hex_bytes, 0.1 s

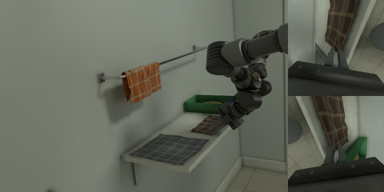R 372 487 1444, -63 65 43, -54 -76 36, 14. L 262 487 1279, -64 64 43, 53 77 -36, 13. Base. Camera 1339, -3 23 97, 99 12 0

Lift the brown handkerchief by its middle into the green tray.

8028207AA800800800E088037EE7AC800800800E0E800800800
